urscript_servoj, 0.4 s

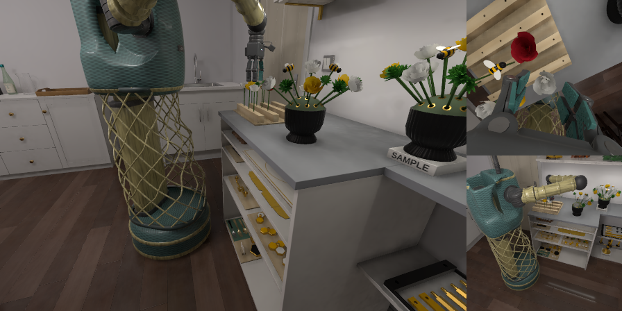R joints 101 36 75 122 94 79 100, 585 -33 1085, 0 0 -100, -26 -97 0, 62. Torso joints 787. Base. Camera 734 -1091 1146, -22 89 -40, 97 23 -1
servoj([1.7653, 0.6251, 1.3135, 2.1299, 1.6325, 1.3715, 1.7428])
rq_move(113)
set_torso([0.787])
set_base([0.000, 0.000, 0.0000])

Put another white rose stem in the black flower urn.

servoj([1.7190, 0.6135, 1.2639, 2.1223, 1.5619, 1.3235, 1.7559])
set_base([0.000, 0.000, -0.0001])
